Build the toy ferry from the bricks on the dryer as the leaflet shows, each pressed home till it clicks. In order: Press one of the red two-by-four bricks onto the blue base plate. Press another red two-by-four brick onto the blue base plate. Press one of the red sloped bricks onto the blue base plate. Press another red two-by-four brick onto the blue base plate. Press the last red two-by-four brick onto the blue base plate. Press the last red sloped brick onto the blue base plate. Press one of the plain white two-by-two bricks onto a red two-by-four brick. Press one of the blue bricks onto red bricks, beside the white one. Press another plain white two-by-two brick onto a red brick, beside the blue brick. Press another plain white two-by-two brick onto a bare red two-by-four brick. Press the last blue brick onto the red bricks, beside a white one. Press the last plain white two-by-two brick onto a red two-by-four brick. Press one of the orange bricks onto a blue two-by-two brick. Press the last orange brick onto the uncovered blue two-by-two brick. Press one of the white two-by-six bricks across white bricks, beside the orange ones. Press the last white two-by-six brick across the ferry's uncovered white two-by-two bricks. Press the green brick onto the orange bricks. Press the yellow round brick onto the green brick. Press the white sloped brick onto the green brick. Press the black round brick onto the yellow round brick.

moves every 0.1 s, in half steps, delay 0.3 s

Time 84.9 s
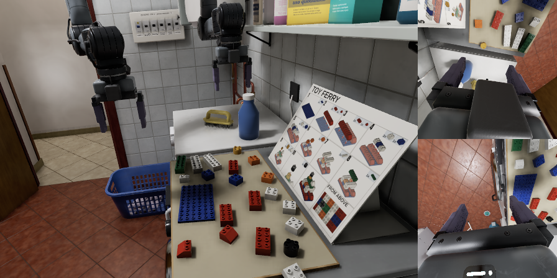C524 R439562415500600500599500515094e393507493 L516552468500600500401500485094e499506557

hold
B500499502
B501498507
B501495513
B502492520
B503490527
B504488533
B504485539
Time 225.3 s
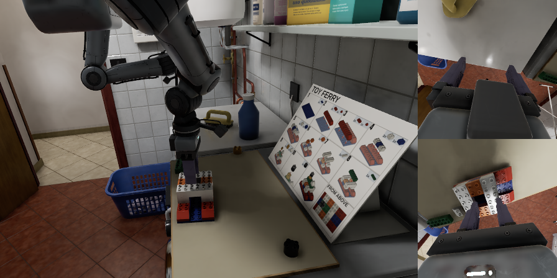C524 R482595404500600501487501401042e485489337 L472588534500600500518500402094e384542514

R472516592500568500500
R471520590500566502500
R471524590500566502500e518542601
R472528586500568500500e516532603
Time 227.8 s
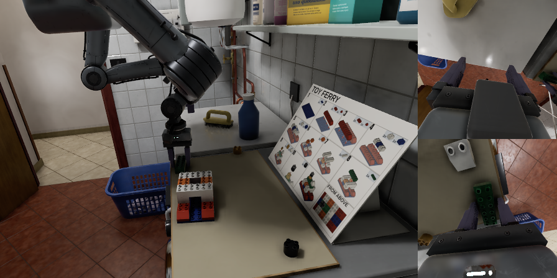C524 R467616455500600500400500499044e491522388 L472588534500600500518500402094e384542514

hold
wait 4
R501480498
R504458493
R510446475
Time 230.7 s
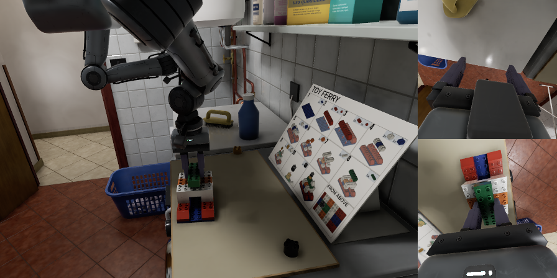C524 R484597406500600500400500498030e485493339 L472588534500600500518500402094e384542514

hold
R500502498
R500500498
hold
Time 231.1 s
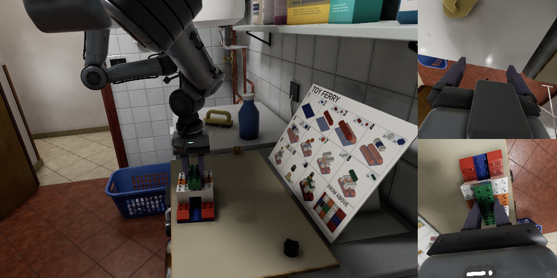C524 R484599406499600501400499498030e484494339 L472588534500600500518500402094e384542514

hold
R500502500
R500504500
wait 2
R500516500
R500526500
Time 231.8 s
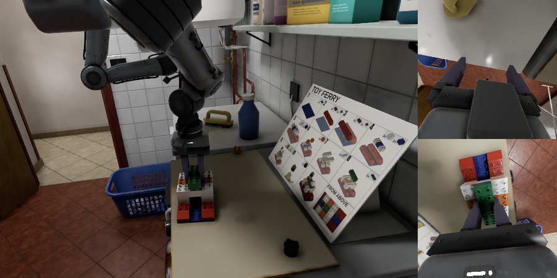C524 R484599406500600500400500498030e484494339 L472588534500600500518500402094e384542514

R500524500
hold
R500512500
R500502500500500500510
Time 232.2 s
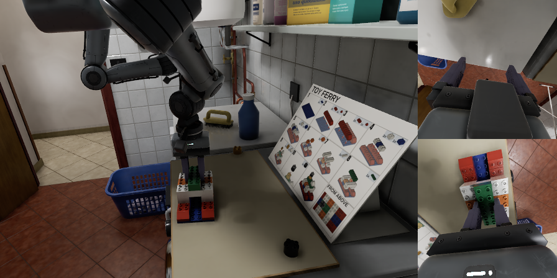C524 R484600406500600501400500498030e484494339 L472588533500600500518500402094e384541514

R500500500500500500509
hold
hold
hold
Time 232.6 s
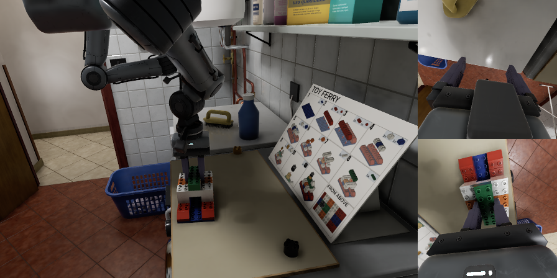C524 R484600406499600500400499498030e484495339 L472589534500600500518500402094e384542514

hold
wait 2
R500474500
R503450505500500500506
R516458531500502500500
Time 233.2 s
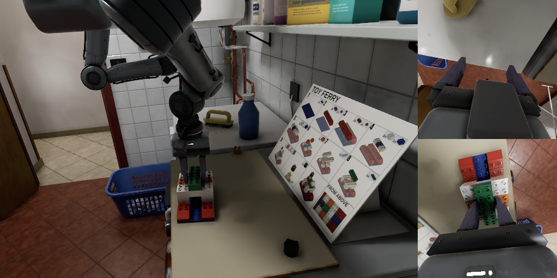C524 R484600406500600500400500498039e484495339 L472588534500600500518500402094e384542514

R529480559500504500500
R540496583500506500500
R544504592500508500500
R545508596500508500500
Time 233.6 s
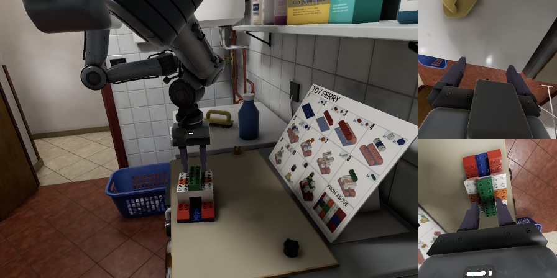C524 R485592409500600501400500499039e486493340 L472588533500600500518500402094e384542514

R545510596500506500500
R547512595500506500500e540514599
R547516595500508500500e532514599
R547520593500508500500e521516598
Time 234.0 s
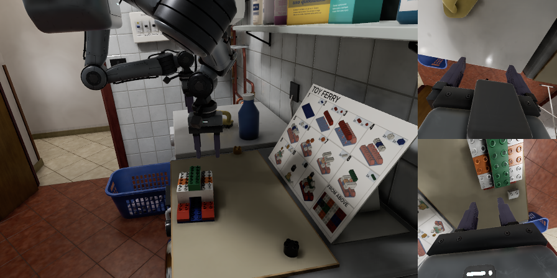C524 R495593428500600501400500504045e497499358 L472588534500600500518500402094e384542514

R542522592500506500500
R544526592500506498500
R544530590500508498500
R540536583500508500500
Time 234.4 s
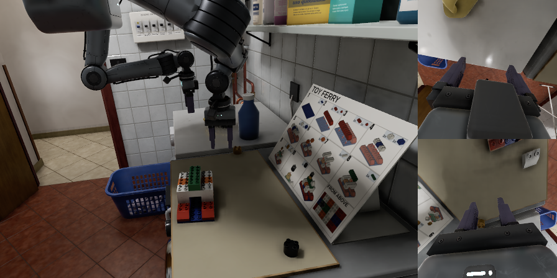C524 R505596449499600500400499510045e504502379 L472588534500600500518500402094e384542514

R535540572502506500500
R526538551501506498500
R517532533
R510520516500502500500
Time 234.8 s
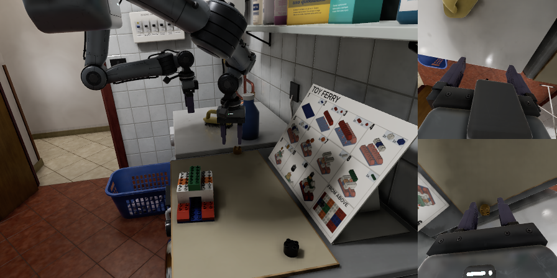C524 R515603468499600500401499515045e505505401 L472588534500600500518500402094e384542514

hold
hold
hold
R500516500
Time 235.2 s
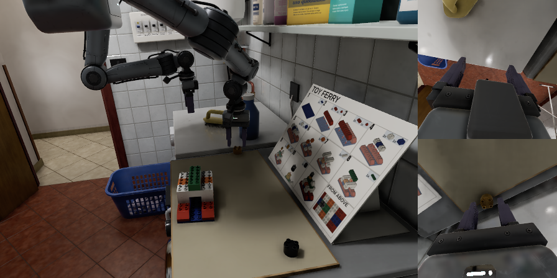C524 R519609477499600500402499518045e502508413 L472588534500600500518500402094e384542514

R500530500
R498530500
R500522500
R500512500
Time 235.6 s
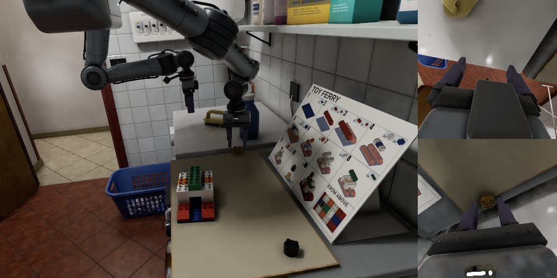C524 R519611476499600500402499518045e502508413 L472588534500600500518500402094e384542514

R500504500
hold
R502500500500500500460
R500500500500500500460
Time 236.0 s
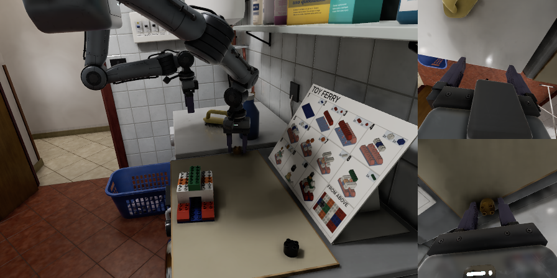C524 R519616476499600500402499518045e500510415 L472588534500600500518500402094e384542514

R500498500500500500460
hold
hold
R500500500500500500465
hold
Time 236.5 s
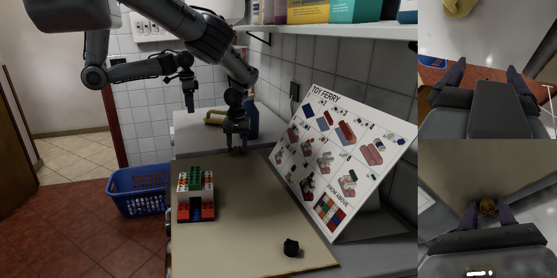C524 R519616476499600500402499518042e500510415 L472588534500600500518500402094e384542514

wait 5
R500480498
R496460493
R490446478500498500500
R477442460500496500500e525478438
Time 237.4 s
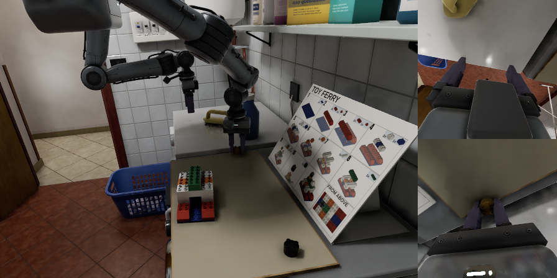C524 R519616476499600500402499518030e500510415 L472588534500600500518500402094e384542514

R469444442500494500500
R461452429500494500500
R457462422500494500500e512476416
R454470419499492502500e511468421
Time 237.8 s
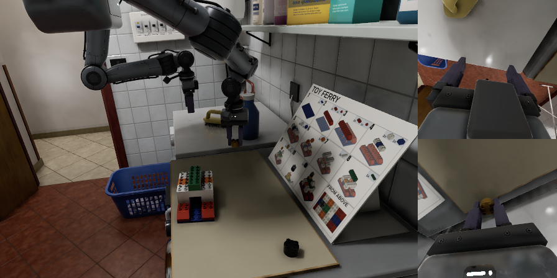C524 R516605472500600501401500516030e504506405 L472588534500600500518500402094e384542514

R454476417499492502500e502474421
R453480415500494502500e491482418
R453484415500494500500
R453486415498492500500
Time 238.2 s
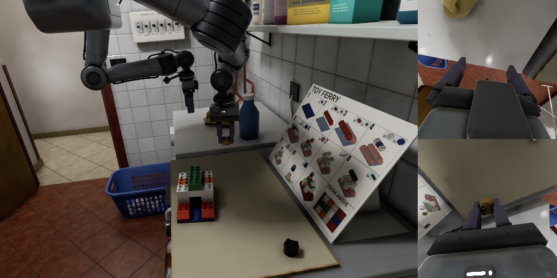C524 R507596455500600501401500511030e507501386 L472588534500600500518500402094e384542514

R451490415498492500500
R454494417500494502500
R457498420500494502500
R461500427500492500500
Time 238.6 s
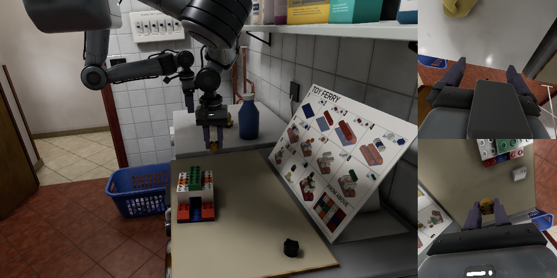C524 R497592437500600500400500506030e503497368 L472588534500600500518500402094e384542514

R467504444
R477508460500496500500
R488506478
hold
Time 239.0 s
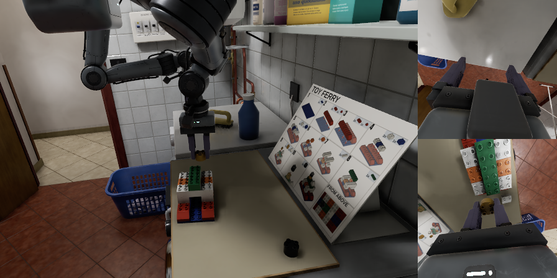C524 R487591420500600501400500500030e495495351 L472588534500600500518500402094e384542514

hold
hold
R502506500
R502512500
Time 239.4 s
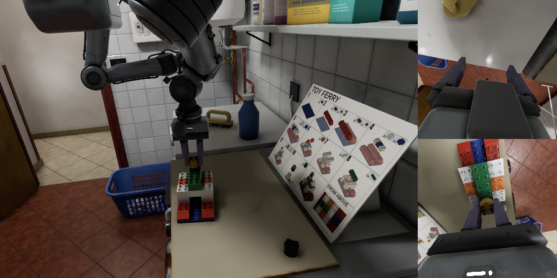C524 R483592414500600501400500499030e491494345 L472588534500600500518500402094e384542514

R500514500
R500510500
R500504500
hold
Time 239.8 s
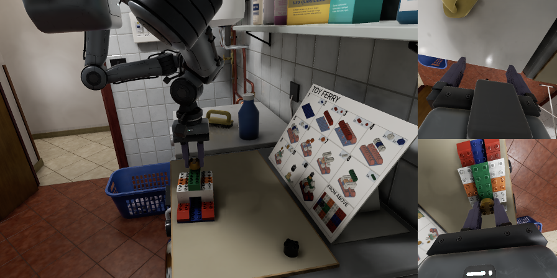C524 R484594414500600500400500499030e491495346 L472588534500600500518500402094e384542514

hold
R500512500
R500522500e503504505
R500520500
hold
R500510500
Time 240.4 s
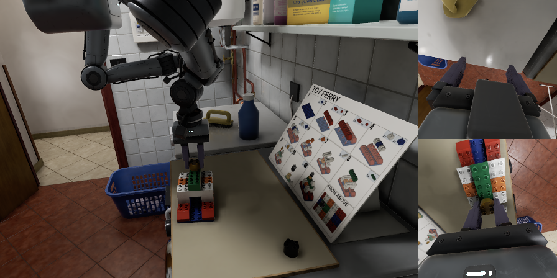C524 R484595414500600501400500499030e490495346 L472588534500600500518500402094e384542514

R500502500500502500510
R502500500
hold
hold
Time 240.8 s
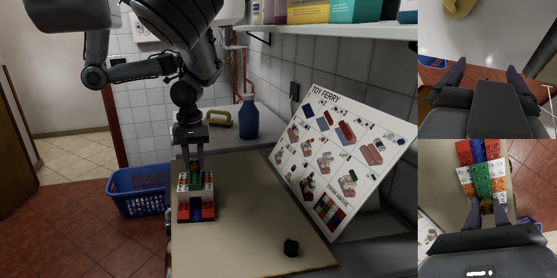C524 R484595414500600501400500498029e491494346 L472589534500600500518500402094e384542514

hold
hold
R498474500
R495452505500500500506
R484464527500498500500
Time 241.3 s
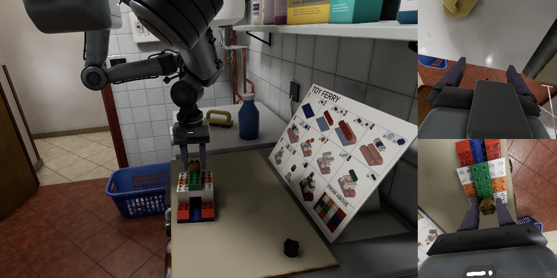C524 R484595414500600501400500499039e491494346 L472588534500600500518500402094e384542514

R468494554
R458530569500496500500
R459556566498496500500
R467570550498496500500
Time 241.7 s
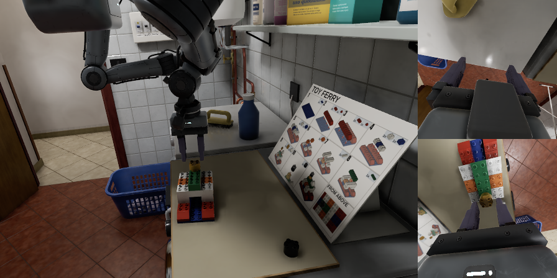C524 R482588416500600501400500499043e493493347 L472588533500600500518500402094e384542514

R478574535500496500500e492544543
R486566518e490530525
R494548510502498500500
R497526505
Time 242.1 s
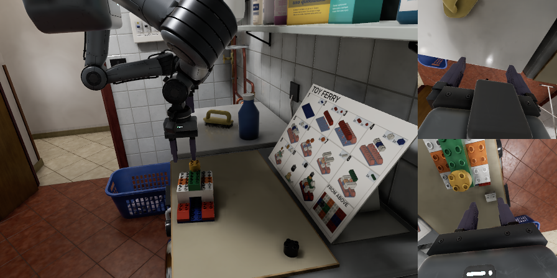C524 R474598430499600500400499496045e496505363 L472588534500600500518500402094e384542514

hold
hold
hold
R501516498
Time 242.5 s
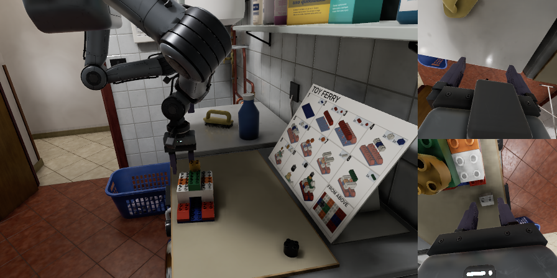C524 R472610433500600501400500494045e494510367 L472588534500600500518500402094e384542514

R501530498
R500530498
R502520500
R500512500
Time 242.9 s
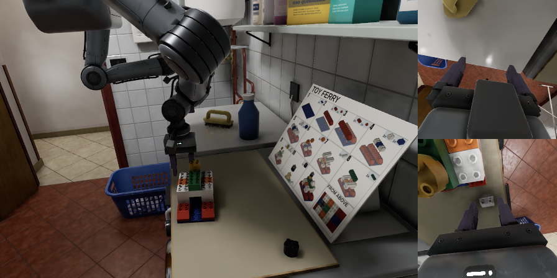C524 R472612433500600501400500495045e494510366 L472588534500600500518500402094e384542514

R500504500
hold
R500498502500500500460
R500500500500500500460
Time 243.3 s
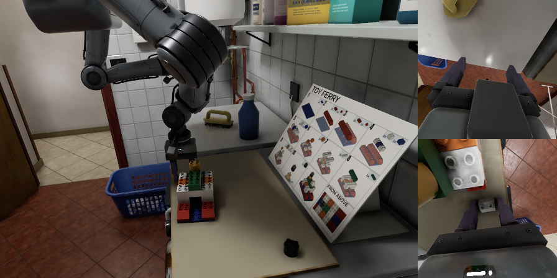C524 R472616433500600501400500494045e493512367 L472588534500600500518500402094e384542514

R500500500500500500460
hold
R500500500500500500468
hold
hold
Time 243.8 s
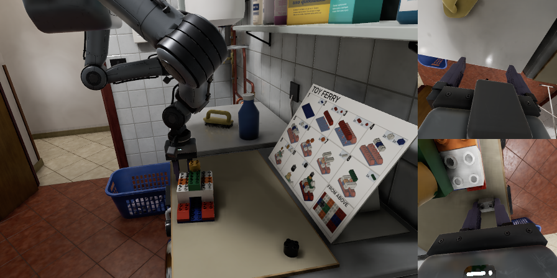C524 R472616433500600501400500494030e493512367 L472588534500600500518500402094e384542514

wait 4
R500490500
R500478500500496500500
R502468500500478500500
R500462500500458500500
R501458498500442500500e527468510
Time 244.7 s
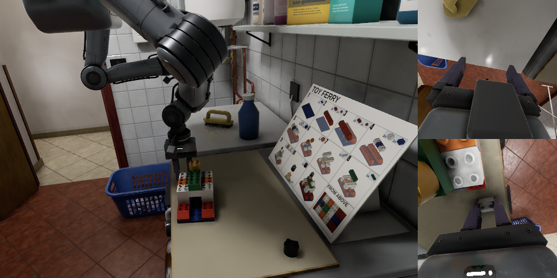C524 R472614433500600501400500494030e493512367 L472588534500600500518500402094e384542514

R501454496500432500500e530464511
R502452493500428500500e526464506
R504454491500428500500e523462502
R505454486500430500500
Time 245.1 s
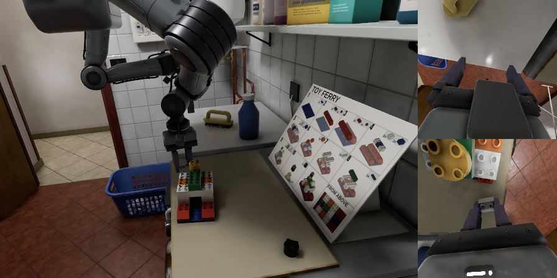C524 R473606432500600501408500460030e497507367 L472588534500600500518500402094e384542514

R506456482500430498500
R507460478500428500500
R508462475500428500500
R512466468500428500500
